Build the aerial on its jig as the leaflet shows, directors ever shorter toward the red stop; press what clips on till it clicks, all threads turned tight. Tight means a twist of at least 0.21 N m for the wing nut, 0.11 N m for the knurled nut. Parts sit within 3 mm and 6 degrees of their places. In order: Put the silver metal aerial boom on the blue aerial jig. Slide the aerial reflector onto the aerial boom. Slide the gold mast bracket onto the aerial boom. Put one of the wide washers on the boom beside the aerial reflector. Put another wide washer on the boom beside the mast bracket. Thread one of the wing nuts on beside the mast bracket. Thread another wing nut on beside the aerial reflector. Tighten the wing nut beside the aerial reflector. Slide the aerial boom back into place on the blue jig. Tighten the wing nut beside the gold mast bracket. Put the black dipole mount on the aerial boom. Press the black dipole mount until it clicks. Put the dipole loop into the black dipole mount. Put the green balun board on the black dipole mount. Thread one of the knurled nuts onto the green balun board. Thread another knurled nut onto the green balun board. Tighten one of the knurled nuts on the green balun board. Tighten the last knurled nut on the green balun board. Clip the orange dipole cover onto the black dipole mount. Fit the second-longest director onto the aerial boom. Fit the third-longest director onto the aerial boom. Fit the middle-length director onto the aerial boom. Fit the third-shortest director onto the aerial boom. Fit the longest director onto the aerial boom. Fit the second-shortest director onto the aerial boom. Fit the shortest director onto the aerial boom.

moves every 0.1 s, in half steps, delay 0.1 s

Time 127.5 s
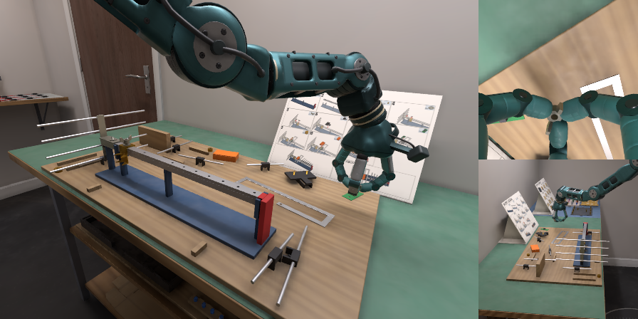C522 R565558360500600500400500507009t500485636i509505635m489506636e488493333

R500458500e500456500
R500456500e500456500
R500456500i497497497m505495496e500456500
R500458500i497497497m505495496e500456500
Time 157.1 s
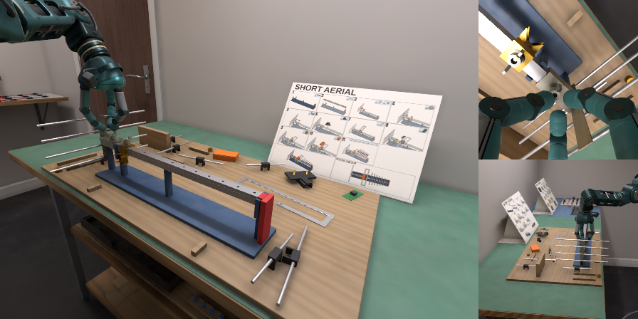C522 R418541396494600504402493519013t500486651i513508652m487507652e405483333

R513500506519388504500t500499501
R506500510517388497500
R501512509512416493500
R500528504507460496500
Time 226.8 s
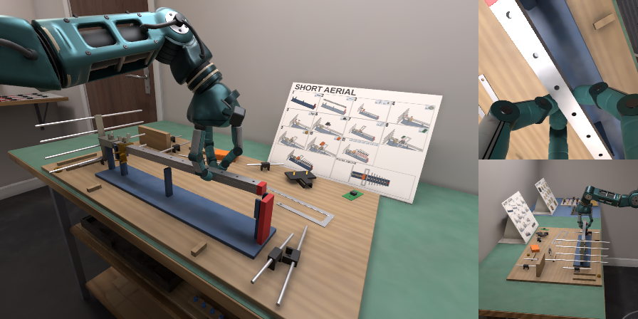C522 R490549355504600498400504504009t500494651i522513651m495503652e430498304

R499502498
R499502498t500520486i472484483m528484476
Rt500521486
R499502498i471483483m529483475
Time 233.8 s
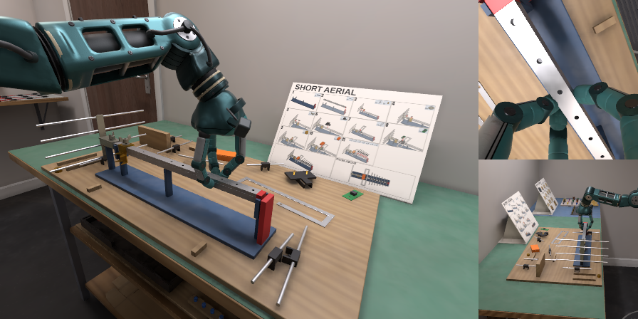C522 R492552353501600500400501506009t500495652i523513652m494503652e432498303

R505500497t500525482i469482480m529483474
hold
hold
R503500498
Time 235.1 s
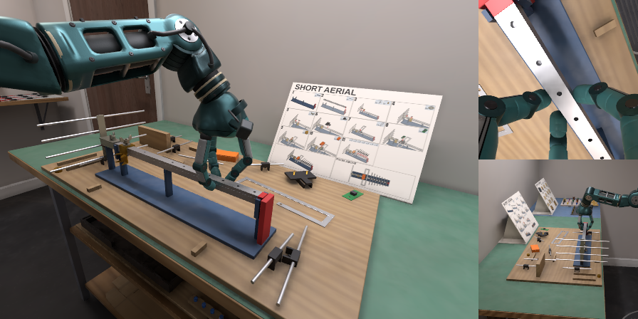C522 R493552352501600500400501506028t500479652i523513653m484509651e432498303

hold
Rt500502500
Ri498499499
hold
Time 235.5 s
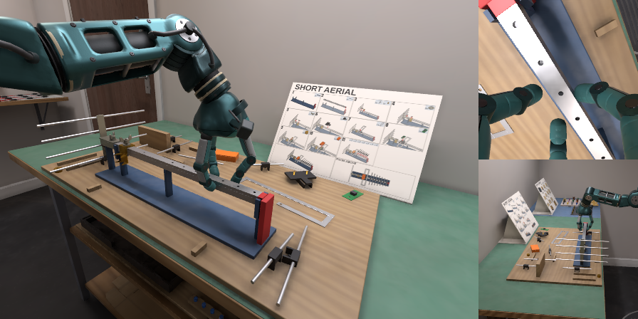C522 R493552352501600500400501506039t500473653i524514653m476514652e432498303

hold
R494480501500498500500i498499499
R486460504t500503500m502499500
R474458519500494500500t500509500i499499500m507496500
R463472535500490500500t500506500i499499500m506497500
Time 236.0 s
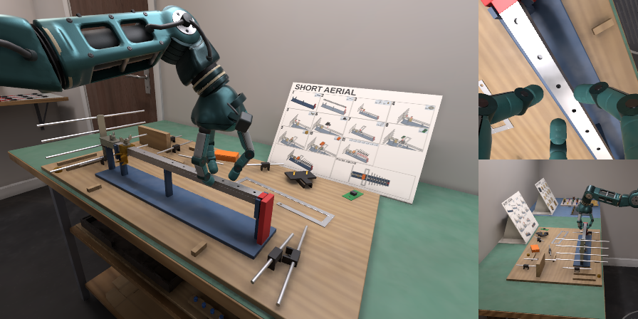C522 R491547353501600500400501504035t500475653i523513652m477513652e431498303

R450482552500486500500t500507497i489494496m509495496
R438486562500484500500t500502500i498499500m502499500
R426488570499482503500t500503501i497498501m503498501
R415488572499482503500i499499502
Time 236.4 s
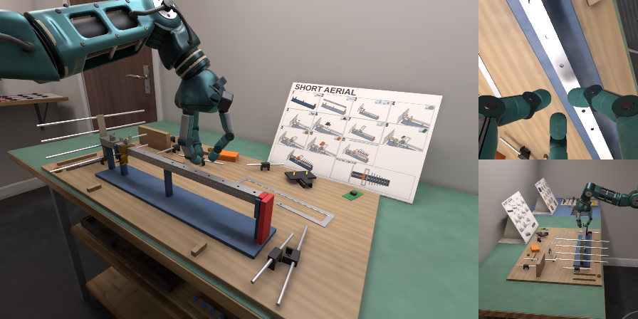C522 R479543364501600500400501494021t500483652i518510651m484509651e427497308

R405486571500480500500i497498500
R397486569500478500500t500501499i497498499m502499499
R390486566501478502500t500510495i488493494m513493493
R389486560499478503500t500501500i498499500m501500500
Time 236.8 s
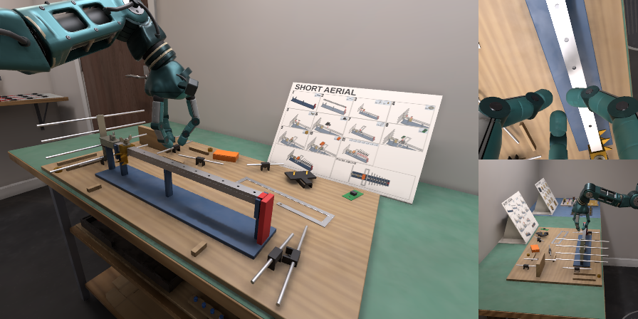C522 R462541376501600500402501481017t500484653i516509652m486508652e421496313

R394486550498480501500t500498502
R405490540500482500500t500495502
R425506528501486502500
R450520517501490502500t500499500
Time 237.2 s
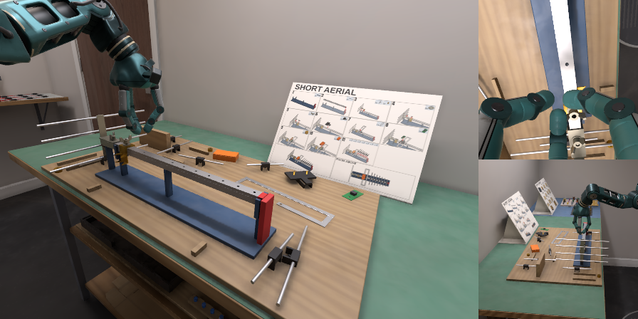C522 R438538388501600500406501466013t500485652i513508652m488507652e412494318

R475516509
R492506503
hold
hold
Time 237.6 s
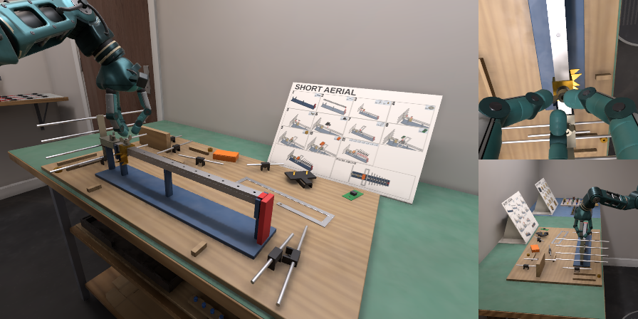C522 R433541389500600500407500463014t500485652i513508652m487507652e410494318

R502516499500498500500
R502530499500506500500
R502526496498544501500
R501510494500586500500
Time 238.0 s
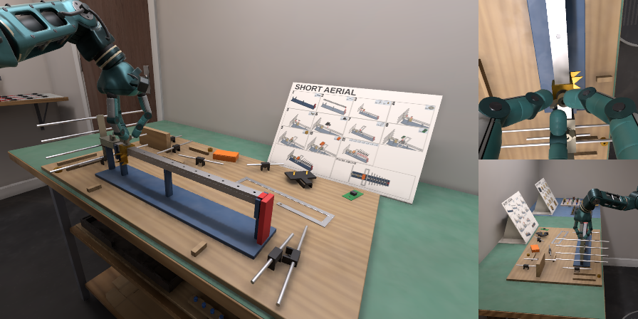C522 R433545389500600500406500467014t500485652i513508652m487507652e410494319

R500502493500610500500
R499498494500606500500
R501484497499562498500i500500501
R500470500499506498500
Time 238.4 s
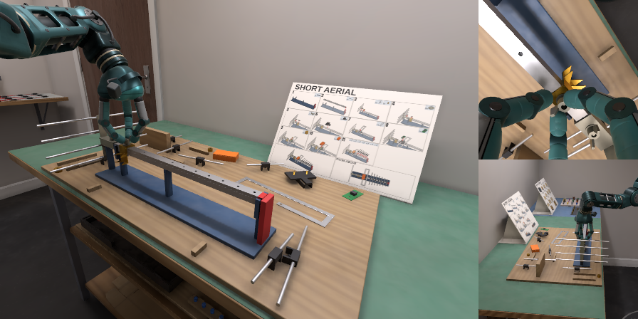C522 R433545388500600500407500537016t500485652i514508652m486508653e411487328

R494474506498448501500m502499499
R491490508499406503500
R488498507500386500500
R486500504502382499500
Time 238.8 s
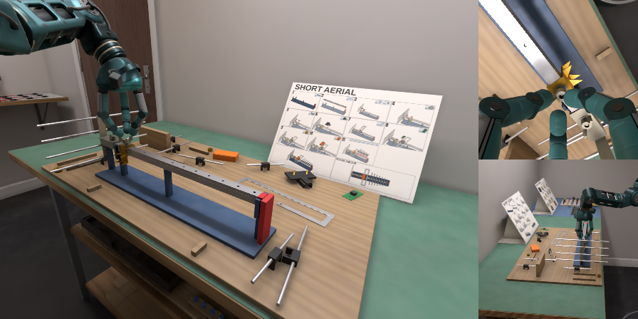C522 R432541389499600499400499495015t500484652i514508653m487507652e410492322

R488500500500382500500
R492504495500392500500
R497516495503430501500
R499530498503480501500
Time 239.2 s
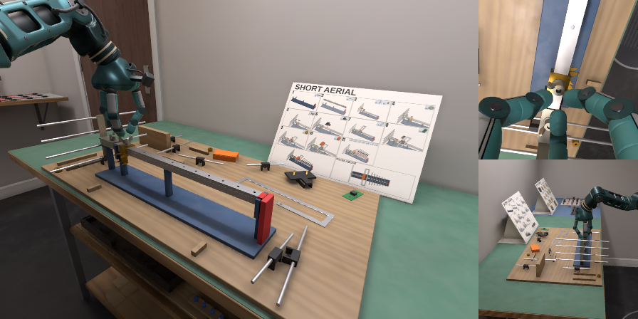C522 R430541389500600499428499430014t500484652i514508653m487507652e410497313

R501524502501544502500
R501510506500594500500
R504502507500620500500
R506502506499624498500i499500499
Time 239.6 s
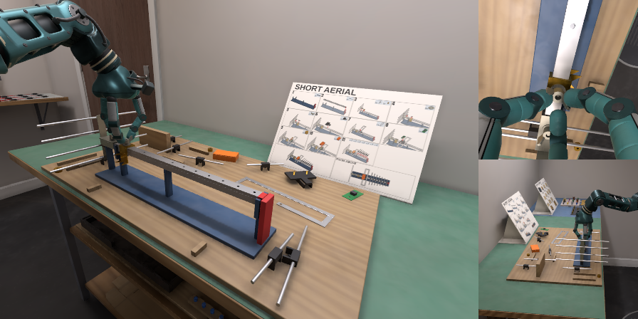C522 R430545389499600500416499446015t500484652i514508653m487507652e410496315

R508502505499624498500
R507498503499614498500
R504482500500568500500
R502470499500510500500i498499499
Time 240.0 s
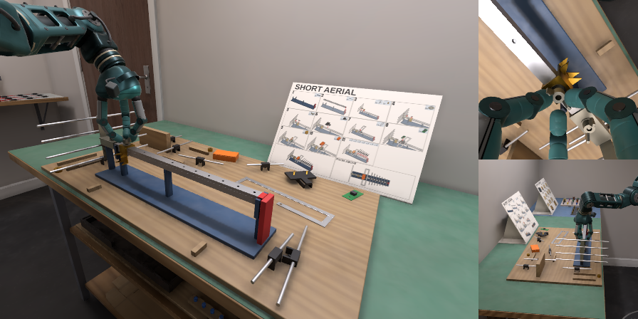C522 R431545390500600500404500529015t500484652i514508653m487507652e410486330

R496476493500448500500t500501500
R493490488500406500500
R497498483500386500500
R505498485500382500500i500500501
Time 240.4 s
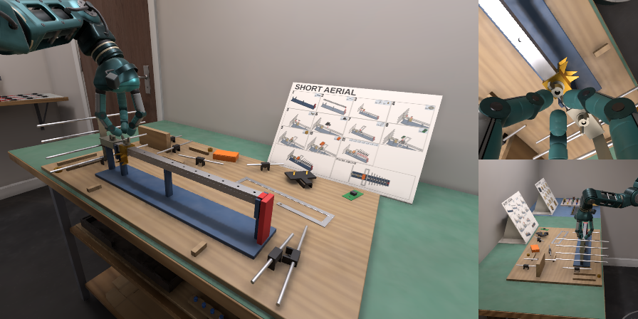C522 R430541389500600500400500505014t500485653i513507652m487507652e409490325

R510500489500382500500
R510504494500390500500
R507516496502430499500
R503528498502480499500
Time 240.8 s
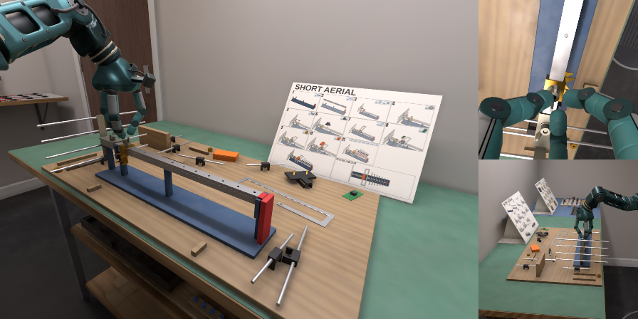C522 R432541387500600499434499425014t500485653i513508653m487507652e411499310

R496526498500544500500
R493512500501594502500
R492502503500618500500m499500501
R492502503500624500500t500501499
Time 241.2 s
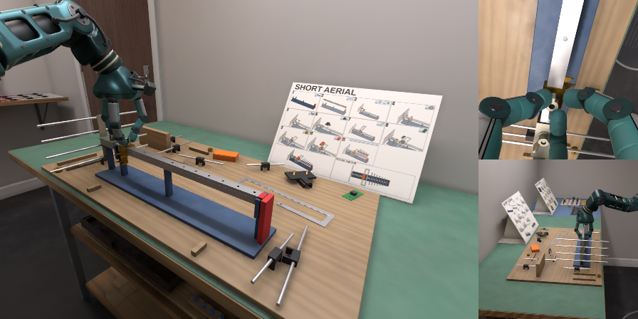C522 R431545386499600500410499456014t500484653i513507653m487507652e410496315

R493500504499626498500
R496498505497616499500
R498484504497568499500t500502499
R501470502497510499500
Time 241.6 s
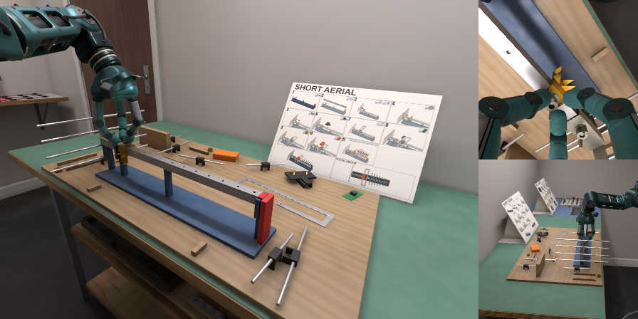C522 R430545387499600501404499529015t500483653i513507653m487508653e409489326

R507474500500450500500
R513488499500408500500t500501500m500500499
R514498500500388500500
R513500509500384500500
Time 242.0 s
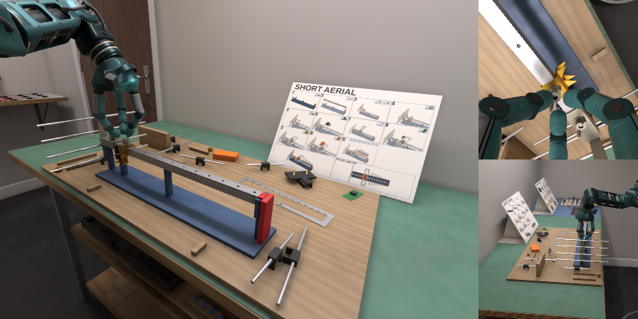C522 R431541388499600500400499505014t500485652i513507653m487508653e410491323

R507502512500384500500t500499500
R502504511502390499500
R500516507502430499500
R498528501503480501500
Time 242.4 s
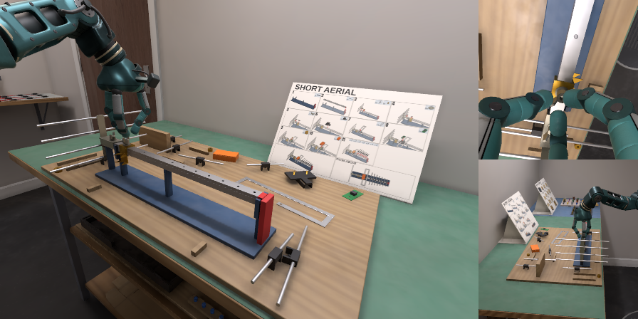C522 R433541390500600499434500425015t500484652i513507653m486508652e412497313

R500524496501544502500
R503512493500594500500
R504502495500620500500
R501500494500624500500i500500499m501499500
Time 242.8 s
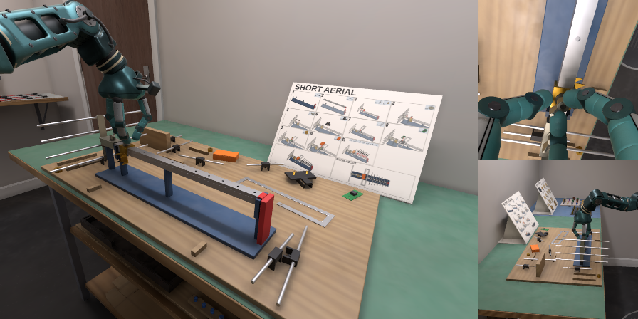C522 R433545389499600500410499455015t500484652i513508653m486508652e411495318

R499500494499624498500
R499500494499618498500i500500499m502499500
R500498496499578498500m502499500
hold
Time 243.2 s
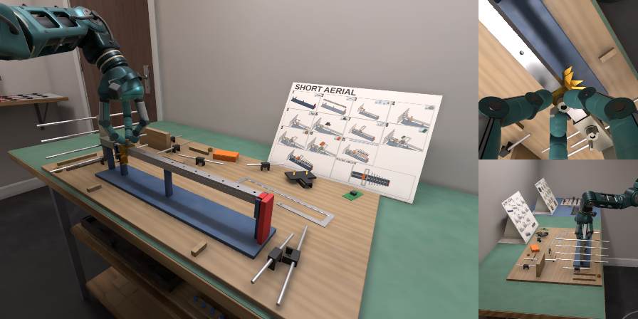C522 R433545388500600501404499529016t500484652i514508652m486508653e411488327

Rm503498499
hold
R500498500498500501500i499499500
R500484500498494501500
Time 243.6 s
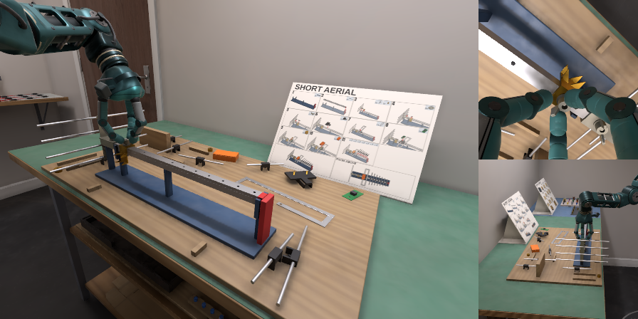C522 R433545388500600500409500541016t500484652i514508652m486508653e411486329

R499472503500480500500m503498498
R495476508500442500500
R491490508500406500500m501500499
R487498506500388500500m499501500
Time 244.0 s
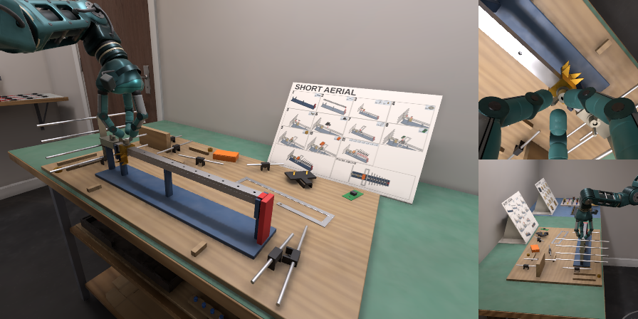C522 R432541389500600500401500514013t500484652i513508652m488507652e410490324

R486500504500384500500m498501501
R487502499500384500500
R492504495503390501500
R497516495503430501500
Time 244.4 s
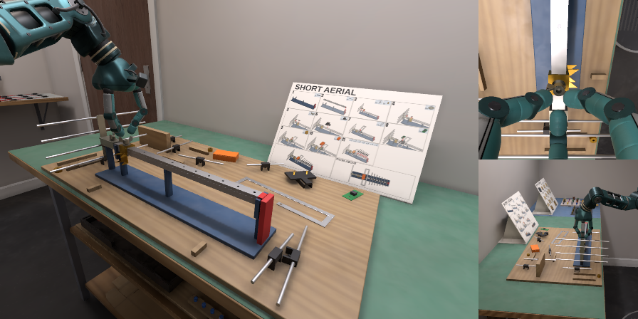C522 R430541389500600499416499445014t500484652i513508652m487508652e410496316

R499528498502480499500
R501526502500544500500
R501512506501594502500
R503502508500620500500
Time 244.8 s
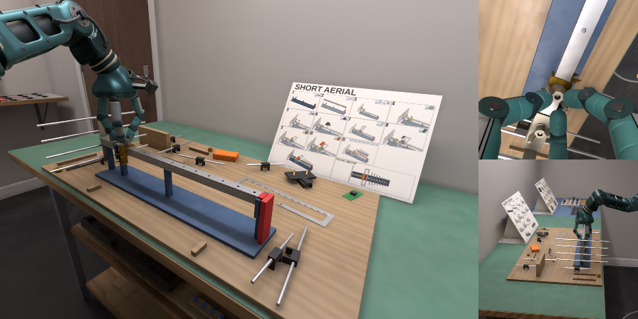C522 R430545389500600500422500438015t500484652i513508652m487508652e410496315

R506500506500624500500
R508500505500624500500t500501501
R507498503499614498500
R504484500497566499500
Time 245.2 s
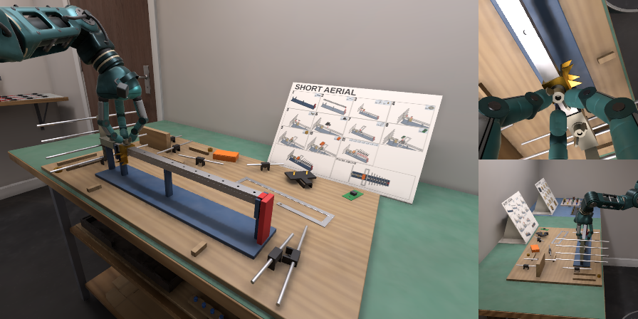C522 R430545390499600501401499510015t500484652i514508653m487508652e409489326

R500470500498508501500
R497476495501448502500t500501499i498499499
R494490487500406500500
R497498480500386500500i499500500
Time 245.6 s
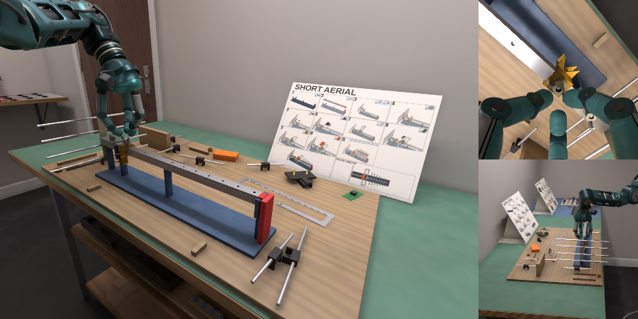C522 R431541390499600500403499524014t500485653i513508652m487508652e410487329

R502498485502382499500t500499500
R510500489502384499500i501500500
R512504493502392499500
R508516497502430499500
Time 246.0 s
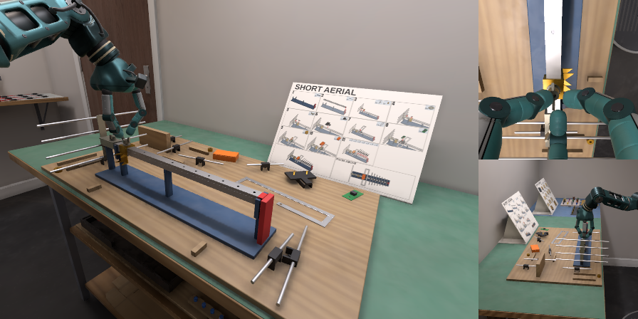C522 R431541387500600499417499445014t500485652i513507652m487508652e410497313

R503530498500480500500
R497526499498544501500
R493510500500594500500
R490500504502618499500
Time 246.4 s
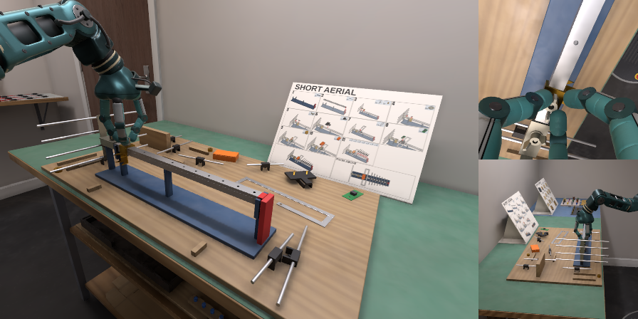C522 R432545386499600499422499437015t500484653i513508652m486508653e410498312

R492500503500626500500
R493500504499626498500t500502499
R494496506499616498500t500503499
R498482504499568498500
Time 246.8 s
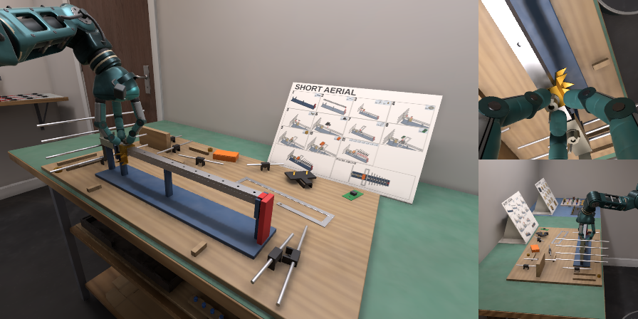C522 R430546387500600501402499520016t500483653i513508652m487508652e409489326

R503470501497510499500
R507474500498450501500t500503499
R512488500498408501500t500501500
R513498501500388500500t500499500
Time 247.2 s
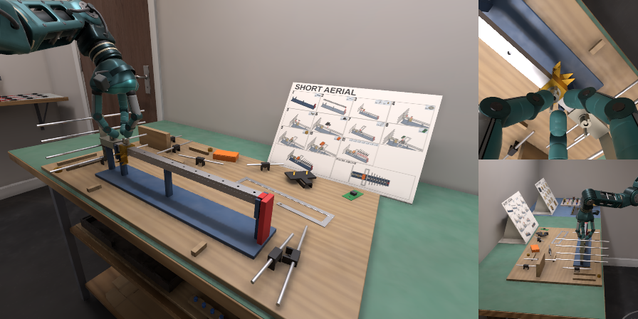C522 R431541388499600500401499515014t500486652i513508652m486508653e410491323

R511500507502384499500
R507502512502382499500
R503504512502390499500
R501516506502430499500
